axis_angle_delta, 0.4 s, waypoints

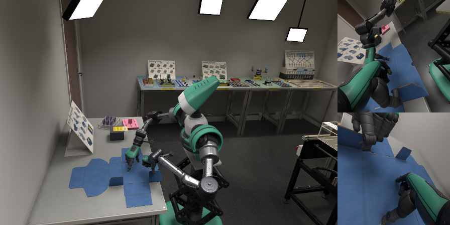R 454 -10 861, 1 0 -100, 65 76 1, 73, tips 14 -12 122, 16 108 123, 6 44 75, -10 40 66, -21 39 60. L 358 124 916, 0 -7 -100, -16 99 -7, 27, tips 16 -19 106, 16 -79 107, 6 -44 74, -10 -40 66, -21 -39 60. Base. Camera 598 1335 1845, -24 -89 -40, -97 23 7

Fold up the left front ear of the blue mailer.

right position: -0.1 0.0 -1.1; rotation: 0.50 0.74 -0.44 0.4; gripper: 6.9; thumb: 0.4 0.4 0.2; index: 0.1 0.5 -0.2; middle: 0.0 0.0 0.0; ring: 0.0 0.0 0.0; little: 0.0 0.0 0.0
left position: 0.0 -4.2 -2.2; rotation: -0.17 0.64 -0.75 0.2; gripper: 3.1; thumb: -0.1 0.4 0.0; index: 0.0 0.0 0.0; middle: 0.0 0.0 0.0; ring: 0.0 0.0 0.0; little: 0.1 0.0 0.0
base: 0.0 0.0 0.1
